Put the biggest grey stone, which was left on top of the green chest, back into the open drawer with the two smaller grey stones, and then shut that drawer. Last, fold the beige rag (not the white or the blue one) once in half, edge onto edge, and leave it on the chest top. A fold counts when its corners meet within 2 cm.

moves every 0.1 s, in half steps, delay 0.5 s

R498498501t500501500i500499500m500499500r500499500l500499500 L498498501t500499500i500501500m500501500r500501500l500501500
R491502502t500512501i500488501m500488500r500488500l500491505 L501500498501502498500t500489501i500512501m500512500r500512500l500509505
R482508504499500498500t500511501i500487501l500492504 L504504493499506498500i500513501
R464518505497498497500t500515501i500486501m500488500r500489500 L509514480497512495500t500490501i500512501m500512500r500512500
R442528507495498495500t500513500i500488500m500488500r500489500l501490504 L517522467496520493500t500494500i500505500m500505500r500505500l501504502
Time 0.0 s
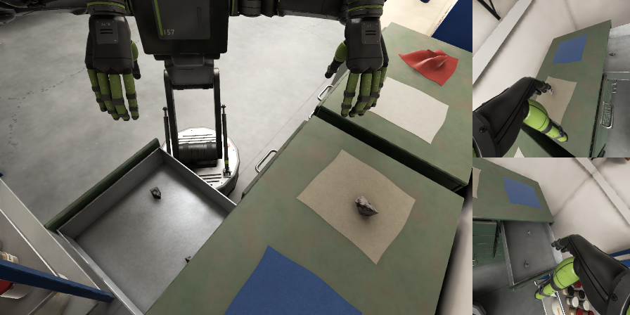C555 R454594350500600501512501401096t515488623i521606624m504606625r487607622l472604602e378569384 L559590355500600500487500599096t515512623i521394624m504394625r487393622l472396602e590583435

R423540509495498495500t500513500i500488500m500488500r500488500l500487502 L524530457497526489500t500498500i500501500m500501500r500504500l501503501
R411546508496498493500t500505500i500491500m500488500r500488500 L530536450495530486500t500487501i500506500m500502500
R407550508494498492500t500505500m500495500r500495500l500497500 L533540447495532486500t500497500i500501500m500501500
R408552511494496492500t500499500i500499500m500500499r500496500l500499499 L533540447495534486500t500487500i500506500m500504500
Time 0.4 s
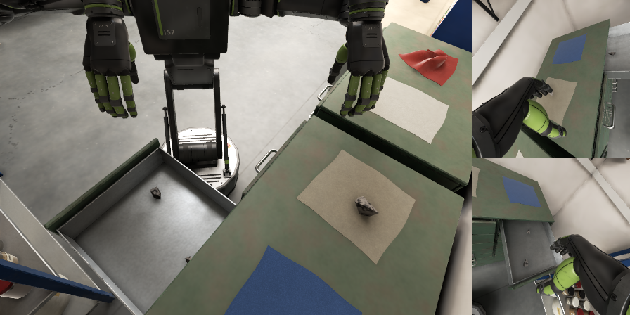C555 R452595350500600500512500401081t515498624i521594625m504596625r488596622l472596607e376570385 L561591354501600499490501600082t515502624i521406625m504404625r487404622l472403606e590584435

R408550511494496492500t500513499i500494499m500498499 L533538447493534486500t500504499i500497500m500501500
R409550509494498492500t500503500i500499500m500498500l500498500 L535538447493534486500
R415546509495498495500t501513499i500493499m500495500 L535540447495534486500
R423542509495498495500t500497500i500503500m500499500 L535540447495532486500
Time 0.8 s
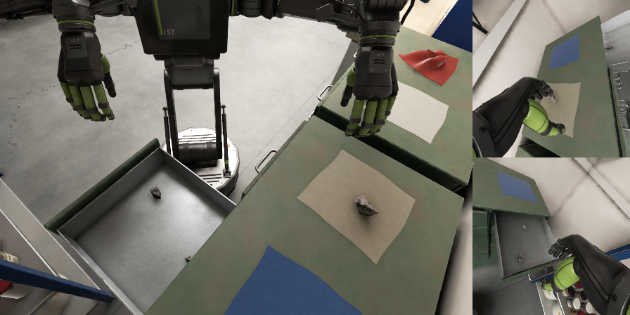C555 R435604351505600496514496401056t515510624i521581626m504582625r488582622l472582609e360578392 L567598343509600496510503599069t515494625i521412626m504408625r488409622l473408608e589587432

R440534507495498495500 L537540448495532486500
R460522504m500501500 L537540448493534486500
R479510503 L534538449493532486500
L533534453495528486500
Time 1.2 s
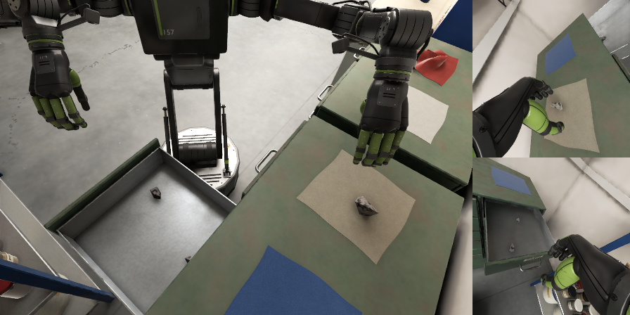C555 R416616353511599492516490402046t515517624i521577625m504580625r488580622l472582609e342589411 L574607331516598490535504593069t515494624i521410626m504410625r488409622l473408608e587590427

Rt500499500 L526524465496522491500
L516516479498514493500
L508506492497508495500
hold
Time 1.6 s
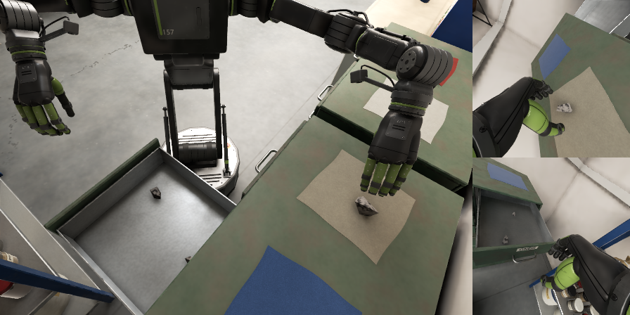C555 R405622353514599489517487402049t515515624i521579625m504579625r488580622l472582609e334593427 L582616319522596482557502582071t515496624i521410626m504410625r488409622l473408608e581593418

hold
hold
hold
hold
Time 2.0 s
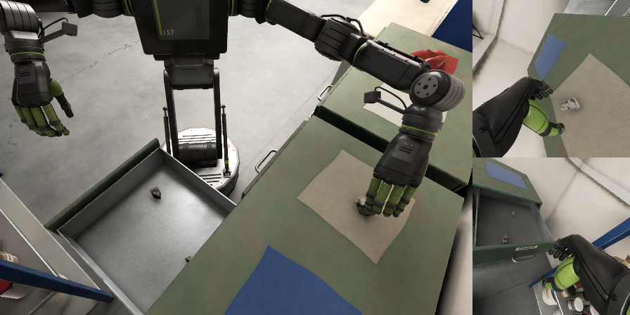C555 R405623353513599490517487402050t515515624i521579625m504579625r488580622l472582609e334593428 L586621311524594477569500573071t515496624i521410626m504410625r488409622l473408608e572591408

hold
L498498506
hold
R501496504
hold
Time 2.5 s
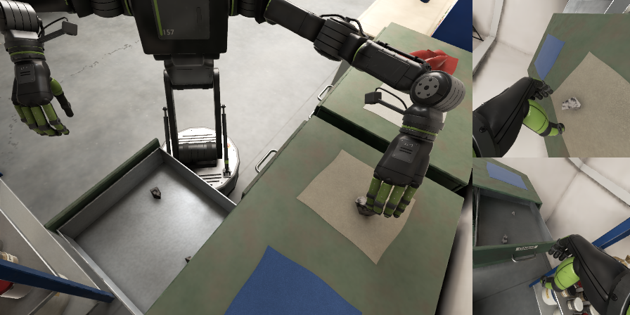C555 R405622353513599490516487402050t515514624i521579625m504579625r488580622l472582609e334593428 L587621311525594476569500572071t515496624i521410626m504410625r488409622l473408608e571591407

hold
L497504503500502500500t500494500i500506500m500505500r500505500l500509501
L495514503500506500500i500509500
R499498502 L495530503502508501500t500494500i500504500m500505500r500505500
L496544501502510501500t500495500i500504500m500505500r500505500
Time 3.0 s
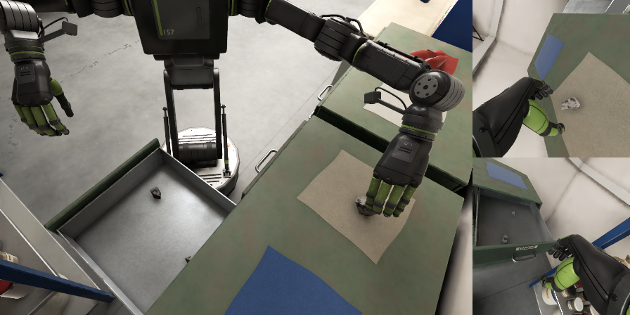C555 R405622354513599490517487402050t515514624i521579625m504579625r488580622l472582609e334593428 L587621311525594476569500572071t515496624i521410626m504410625r488409622l473408608e572592408

L496550501500508500500t500495500m500501500r500505500
L497548503t501482498i500509499m500504499
L499534504t500494500i500503500m500502500
L501520504t500503501i500499500
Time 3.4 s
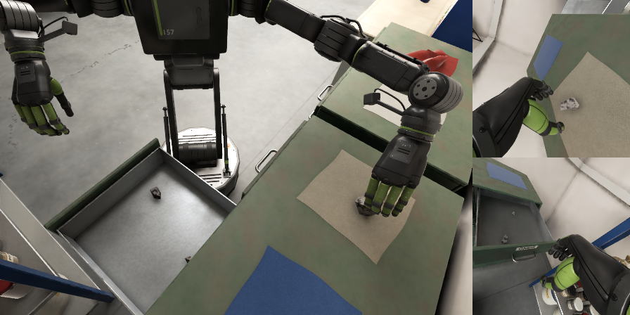C555 R405622354513599490517487402050t515514624i521579625m504579625r488580622l472582609e334593428 L586623311525594476570500571063t515492624i521414626m504413625r488412622l473415609e572592408

L499508504
Li500498500
Lt500503500
hold
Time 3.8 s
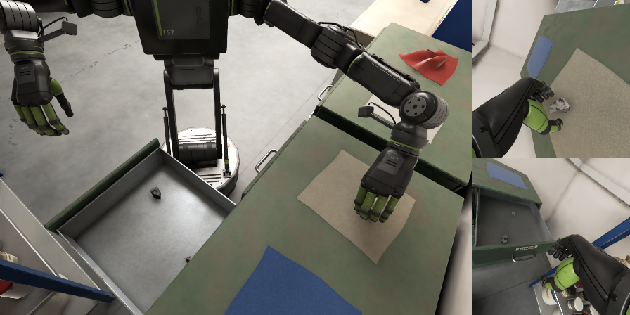C555 R405622353513599490516487402050t515514624i521579625m504579625r488580622l472582609e334593428 L585633311523594475574500567051t515485624i521419626m504417625r488418622l473417609e571597407

L499498502
L499502502
L499508504
L499510504
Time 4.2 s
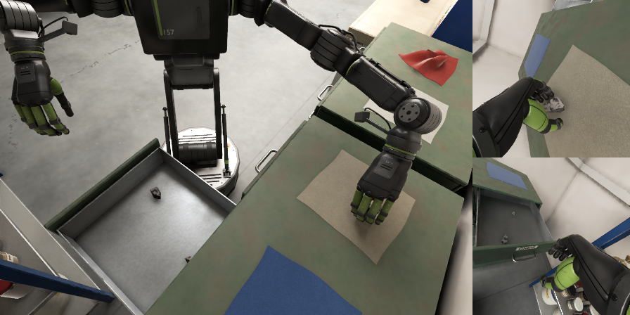C555 R405622354513599490516487402050t515514624i521579625m504579625r488580622l472582609e334593428 L585636311523594475574500567053t515487625i521419626m504418625r488418622l473417609e571599408

L501510504
L499510502
L499498504
L501496502
hold
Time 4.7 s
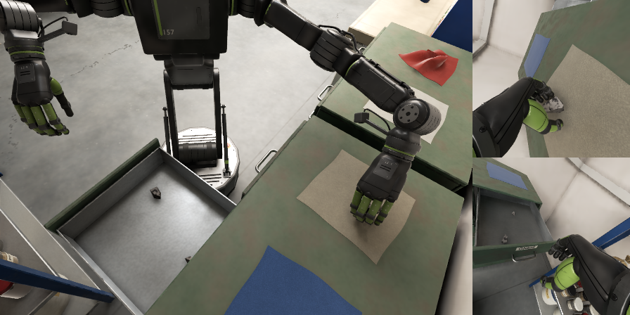C555 R405622354513599490516487402050t515514624i521579625m504579625r488580622l472582609e334593428 L585637311523594475574500567054t515488625i521419626m504418625r488418622l473417609e571600408

L499498502
hold
hold
L501494504t500495500i500505500m500505500r500505500l500506500
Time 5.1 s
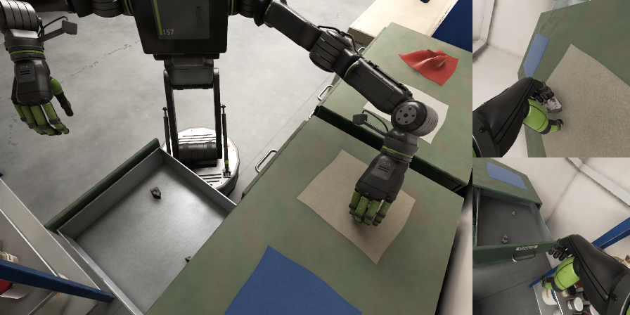C555 R405622354513599489516487402050t515514624i521579625m504579625r488580622l472582609e334593428 L585638311523594475574500567054t515488625i520419625m504418625r488418622l473417609e571600408

L501492504
Li500505500m500505500r500505500l500506500
Lt500496500i500505500m500505500r500505500l500506500
Lt500495500i500505500m500505500r500505500l500506500
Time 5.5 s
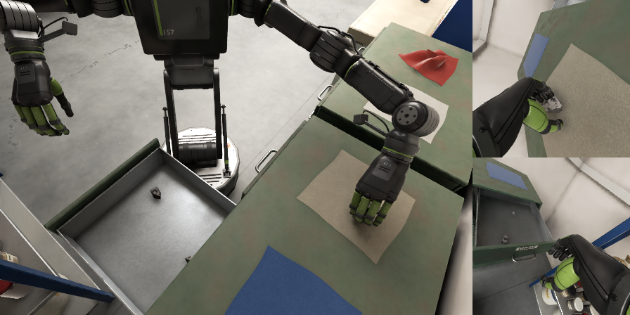C555 R405622353513599490517487402050t515514624i521579625m504579625r488580622l472582609e334593428 L585638311523594475574500567054t515488625i521419626m504418625r488418622l473417609e571600408

Li500505500m500505500r500505500l500506500
Lt500495500i500506500m500505500r500505500l500505500
Lt500495500i500501500m500505500r500505500l500505500
Lt500495500m500505500r500505500l500505500
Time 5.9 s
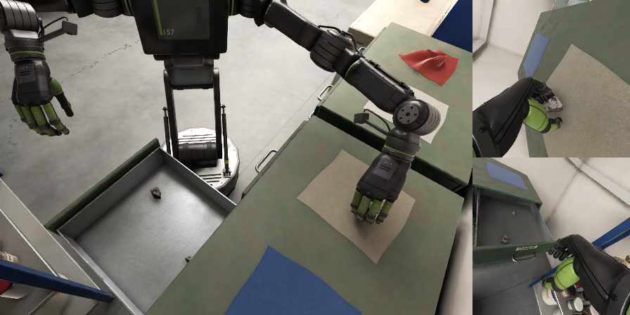C555 R405622354513599490517487402050t515514624i521579625m504579625r488580622l472582609e334593428 L586637311523594475574500567045t515484625i521424626m504423625r488423622l473422609e571600408

Lt500494500m500505500r500505500l500505500
Lt500494500m500505500r500505500l500505500
Lt500494500m500501500r500505500l500505500
Lt500499500i500501500m500501500r500503500l500502500
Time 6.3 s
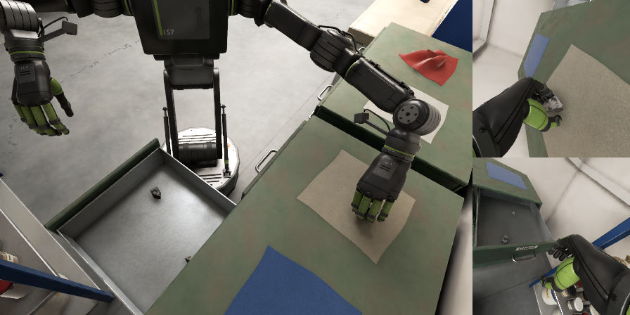C555 R405622354513599490516487402050t515514624i521579625m504579625r488580622l472582609e334593428 L585637311523594475574500567035t515479625i521429626m504429625r488429622l473429609e571600408

Lt500492498i500505499m500502499l500499500
Lt501486495i500509498m500505498
Lt501481493i500510497m500507497
Lt501483494
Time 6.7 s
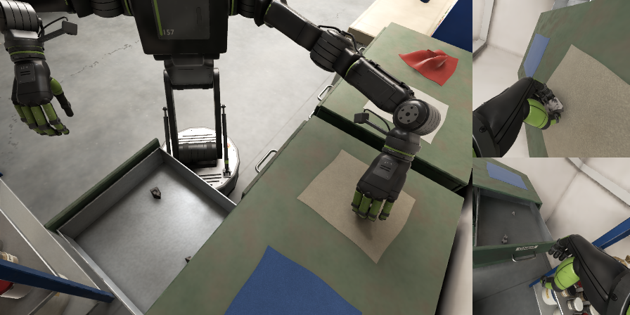C555 R405622354513599490516487402050t515514624i521579625m504579625r488580622l472582609e334593428 L585637311523594475574500567026t515473625i521429626m504435626r488435622l472436609e571600408

Lt501485495i500510498m500508497r500501500l500501500
R499500502t500505500i500495500m500496500r500495500l500496500 L499494504
R499512502 L499484504
R501528502t500505500i500495500m500496500r500495500l500496500 L499468502m501507498
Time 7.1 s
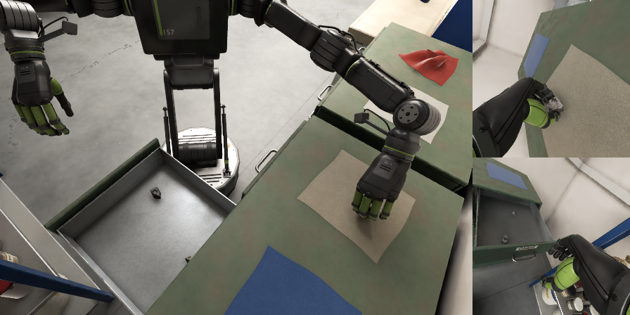C555 R405622354513599490516487402050t515514624i521579625m504579625r488580622l472582609e334593428 L586637311523594475574500567022t515470624i521431625m504434626r488438622l472437609e571600408

R502556501t500504500i500495500m500496500r500495500l500496500 L496442501
R502582499t500504500i500496500m500496500r500495500l500496500 L487418503t501484495i499510497
R502602499i500496500m500496500r500495500l500496500 L460416504499496502500t501481494i499512497m500508497
R504608499t500503500i500496500m500496500r500495500l500495500 L429432502501494502500t501479492i499513496
